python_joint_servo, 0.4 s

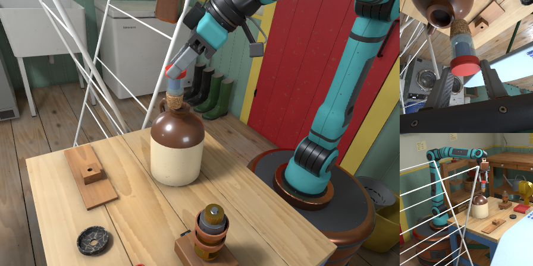R joints -7 -1 92 -31 68 49, 738 -18 1087, 42 -42 -80, 60 79 -10, 41. Camera 975 408 1263, -49 -67 -56, -84 54 10
arm.servo_j([-0.130, -0.016, 1.607, -0.536, 1.180, 0.859])
arm.gripper.move(0.041)

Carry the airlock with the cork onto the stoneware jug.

arm.servo_j([-0.120, -0.080, 1.676, -0.477, 1.102, 0.893])
arm.gripper.move(0.031)
